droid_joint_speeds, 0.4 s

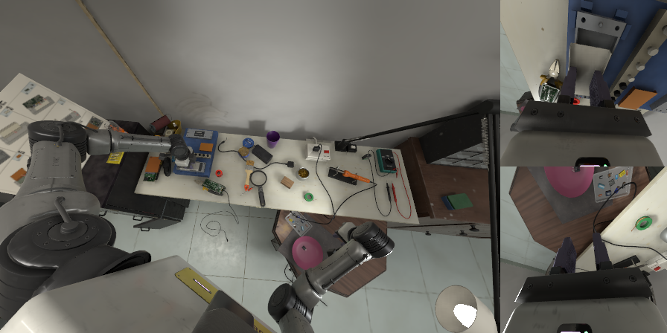R joints 3 -9 14 115 -11 -115 2, 384 -276 169, 0 0 -100, 34 94 0, 30. L joints 34 71 -82 95 70 -51 -35, 324 468 76, -8 -4 -100, 90 43 -10, 25. Torso joints 493. Base. Head 32 68. Camera 208 30 867, 32 20 -93, 53 -85 0

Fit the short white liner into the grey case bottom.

[0.00, 0.00, 0.00, 0.00, 0.00, 0.00, 0.00, 0.68, -0.01, 0.00, 0.00, -0.03, 0.02, 0.01, -0.04, 0.70, 0.000, 0.000, 0.000, 0.000, 0.00, 0.00]
